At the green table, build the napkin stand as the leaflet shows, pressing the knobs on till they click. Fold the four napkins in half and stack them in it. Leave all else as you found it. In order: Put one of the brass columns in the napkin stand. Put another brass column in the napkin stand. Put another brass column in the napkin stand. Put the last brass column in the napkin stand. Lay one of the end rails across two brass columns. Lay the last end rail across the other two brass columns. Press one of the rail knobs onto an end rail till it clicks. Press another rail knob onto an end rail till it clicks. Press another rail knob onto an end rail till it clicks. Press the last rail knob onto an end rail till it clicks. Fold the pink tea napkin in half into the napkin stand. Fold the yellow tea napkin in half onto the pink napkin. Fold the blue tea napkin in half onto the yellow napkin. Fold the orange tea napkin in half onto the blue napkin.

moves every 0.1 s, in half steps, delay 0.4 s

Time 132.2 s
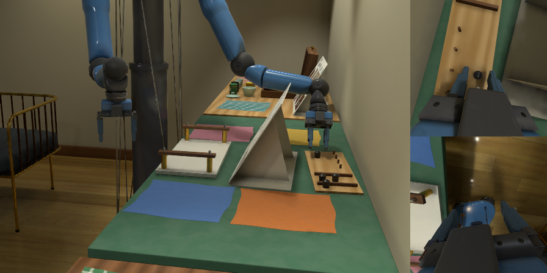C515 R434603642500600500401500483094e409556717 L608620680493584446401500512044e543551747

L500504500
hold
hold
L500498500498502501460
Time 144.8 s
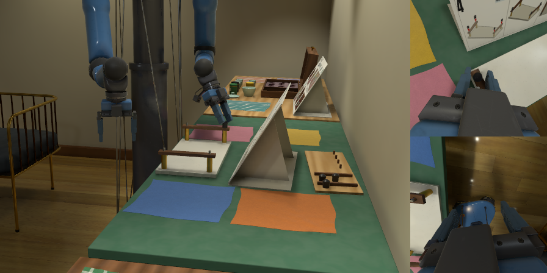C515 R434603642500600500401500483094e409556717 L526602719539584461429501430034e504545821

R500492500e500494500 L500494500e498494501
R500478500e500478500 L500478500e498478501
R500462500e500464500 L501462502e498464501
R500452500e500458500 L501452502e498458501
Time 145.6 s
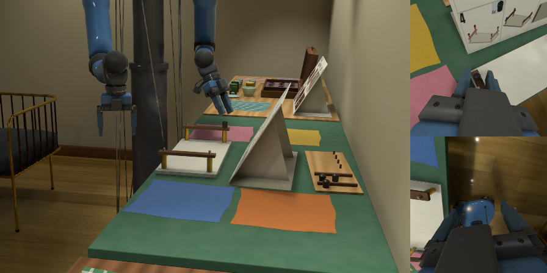C515 R434595642500600500401500483094e409549717 L527593719539584461429501430034e504539821

R500478500e499466503 L500478500e501466497
hold
L500500500
hold
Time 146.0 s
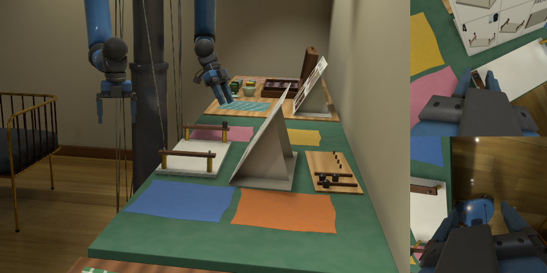C515 R435586642500600500401500483094e409541717 L527584719539584461429501430034e504530821

R500498500
hold
B501500500
B504499499
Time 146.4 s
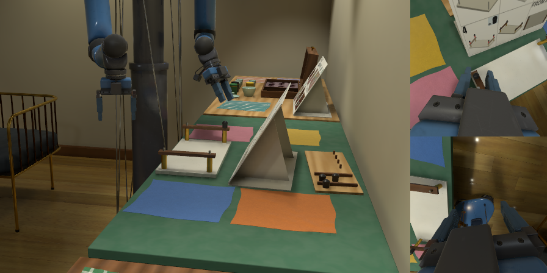C515 R434586642500600500401500483094e409538717 L527583719539584461429501430034e504528821

B509498498
B514496497
B518495496
B522494495
B526493494
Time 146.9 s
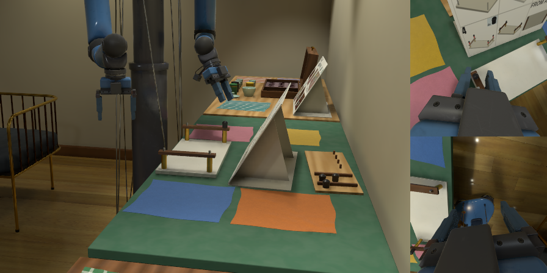C515 R434585641500600500401500484094e408538716 L526583717539583461429500430034e504528819

B529492493
B532491492
B535490492
B537490492
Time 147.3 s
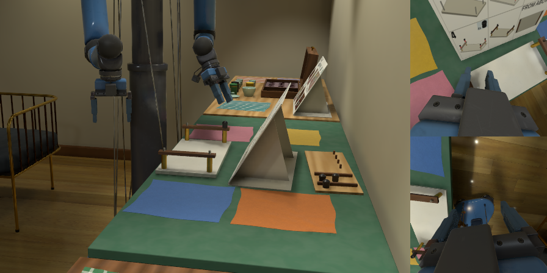C515 R431585631500600500401500485094e406538706 L524583706538584460427501431034e504528808

B539490491
B540489490
B540489491
B540489491
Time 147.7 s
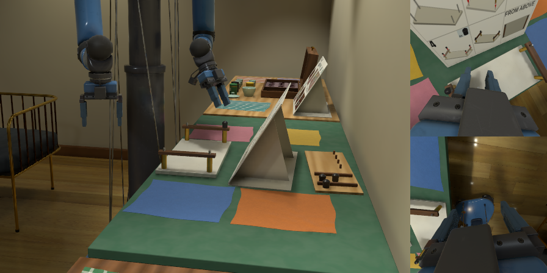C515 R426585616500600500401500488094e403538692 L521583688537584460426501433034e503528791

B539489491
B538489491
B536490492
B534491492
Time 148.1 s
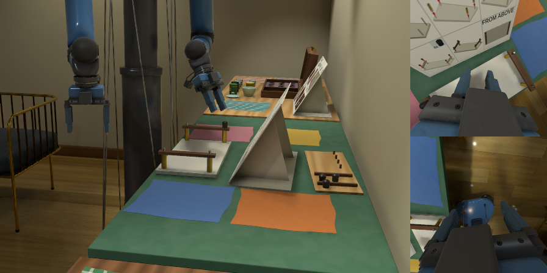C515 R419586598500600500400500490094e399538674 L516583667536584459424501435034e501528771

B531492493
B528492493
B524493494
B520495495
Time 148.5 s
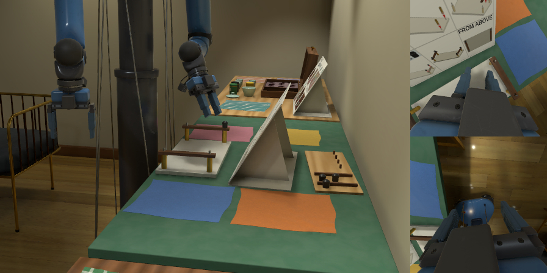C515 R412586582500600500400500493094e394538659 L511583648535584458422501437034e499528753

B516496496
B512497497
B507498499
hold
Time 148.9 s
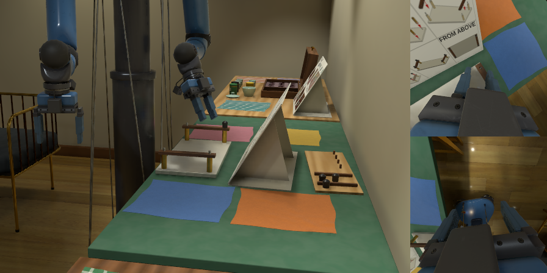C515 R407586571500600500400500495094e391538648 L508583636534584457421501439034e498528740

hold
hold
hold
hold
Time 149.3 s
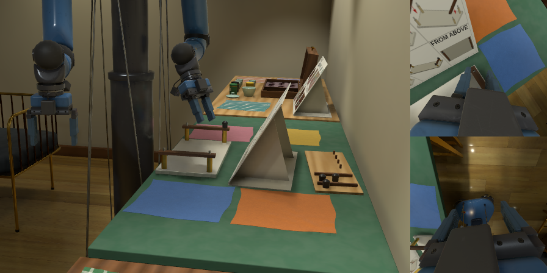C515 R406586567500600500400500495094e390538645 L507583632534584457421501439034e497528736

hold
hold
hold
R501496502 L501496502
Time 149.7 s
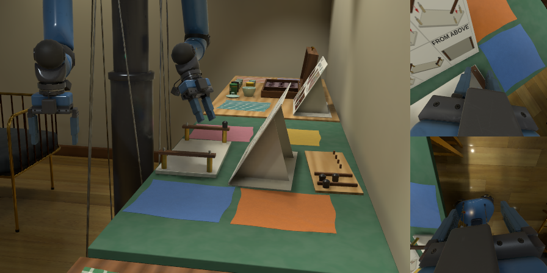C515 R406585568500600500400500495094e390538645 L507583633534584457421501439034e497528737

R501490502e500492500 L501492502e500492500
R500488500e500488500 L500490500e500488500
L500494500
hold
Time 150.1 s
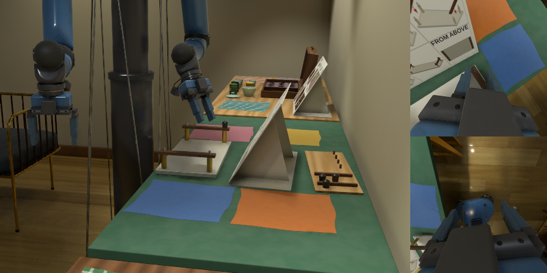C515 R406585568500600500400500495094e390538645 L507583632534584457421501439034e497528737

hold
hold
hold
L515488489506502498500
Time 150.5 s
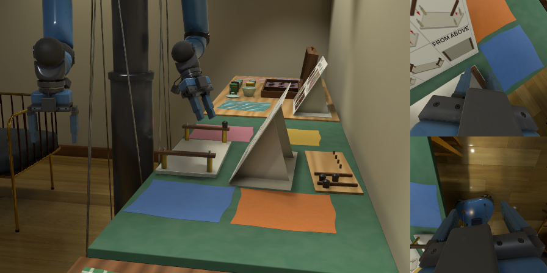C515 R406584568500600500400500495094e390537645 L507581632534584457421501439034e497526737

L532474478512504497500
L550460468516506497500
L562452461520508496500
L568450460522510495500
L571450462522510495500
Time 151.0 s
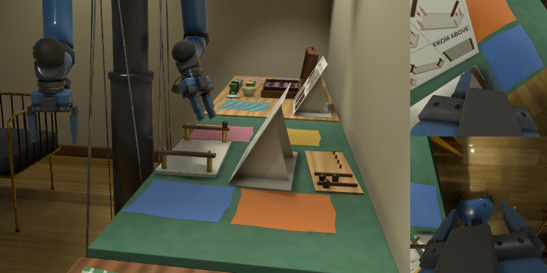C515 R406584568500600500400500495094e390537645 L509580631534584459420503440034e490529733

L574452464518512497500
L576454470516512497500
L579456476513514499500
L580456479511516500500
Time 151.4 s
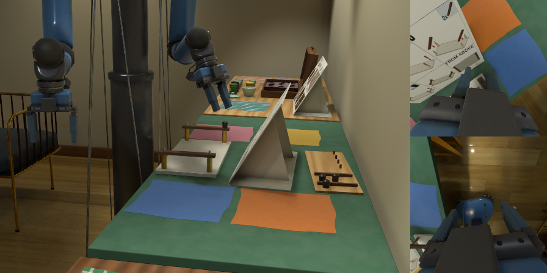C515 R406584568500600500400500495094e390537645 L523569622534589470417514446034e481539711

L583460480509518501500
L584464484505520502500
L588470487506520504500
L589478489506520504500
